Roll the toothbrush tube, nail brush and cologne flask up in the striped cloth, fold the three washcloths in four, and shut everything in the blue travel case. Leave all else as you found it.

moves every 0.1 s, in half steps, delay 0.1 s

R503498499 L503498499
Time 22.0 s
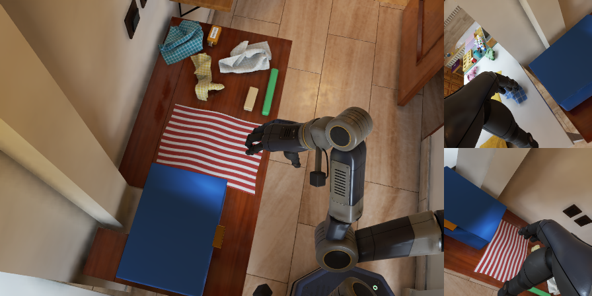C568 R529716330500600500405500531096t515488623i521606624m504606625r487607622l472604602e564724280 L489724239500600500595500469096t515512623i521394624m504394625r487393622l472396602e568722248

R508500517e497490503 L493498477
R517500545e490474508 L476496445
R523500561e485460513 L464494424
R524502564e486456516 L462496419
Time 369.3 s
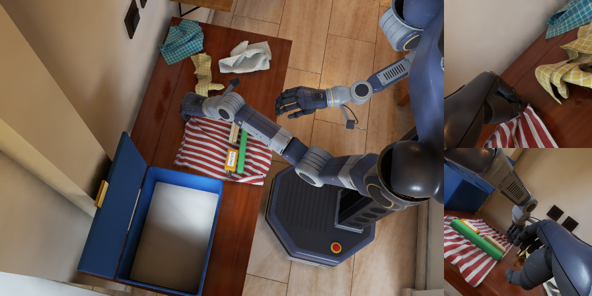C568 R551782392436577494424436494044t515518624i521576625m504576625r487577622l472579609e671742432 L474802405485598508588517455000t514449623i522446627m503451626r487453621l473451610e566762340

L491496505t501529502i500479500m500476500r499474501l499473500
L491496505t502530502i499479499m500476500r500477499l501476500
L491496505t501531501i498482498m501483500r501486499l502485499
L492498503t500514499i498493498m501491499r501493499l501494499
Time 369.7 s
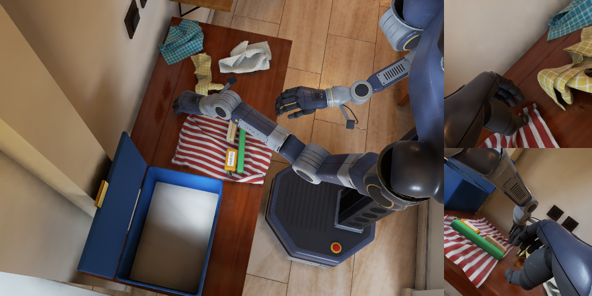C568 R551782392436577494424436494044t515518624i521576625m504576625r487577622l472579609e671742432 L471802406485598508588517455032t516474625i522427626m503428626r486427622l472425610e564760342

L492498503m501496500
L490498502t499501500m500498500
L492498503l500499500
L495498502
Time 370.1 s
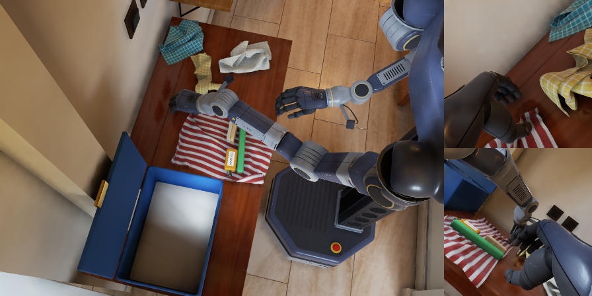C568 R551782392436577494424436494044t515518624i521576625m504576625r487577622l472579609e671742432 L469801407485598508588517455046t515484624i521423625m504423625r487422622l472421609e562758343

L500498500
hold
hold
hold
hold
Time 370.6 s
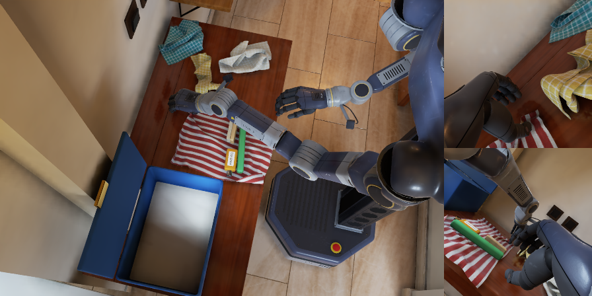C568 R551782392436577494424436494044t515518624i521576625m504576625r487577622l472579609e671742432 L469801407485598508588517455046t515484624i521423625m504423625r487422622l472420609e561758343

L507478490498498499500
L512456483497496497500
L513448482498496495500
L514452478498494495500
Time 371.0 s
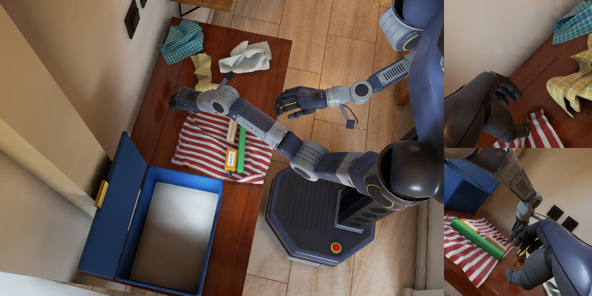C568 R551782392436577494424436494044t515518624i521576625m504576625r487577622l472579609e671742432 L470795405486599507589515457046t515484624i521423625m504423625r487422622l472420609e562758343

L528460462498494495500
L544466447498494495500
L551470440498494495500
L550472437498494495500
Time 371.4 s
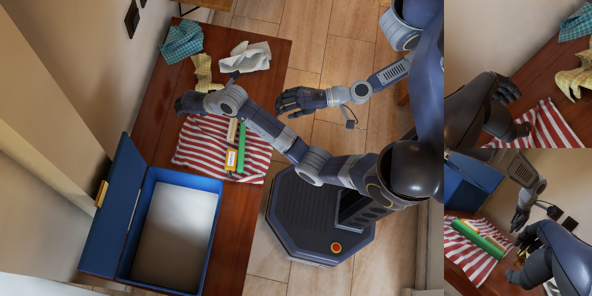C568 R551782392436577494424436494044t515518624i521576625m504576625r487577622l472579609e671742432 L477787396489599505591512461046t515484624i521423625m504423625r487422622l472420609e566761340

L550472439498494495500e534518478
L550472439496492494500
L550472439496492494500
L550474439498494495500
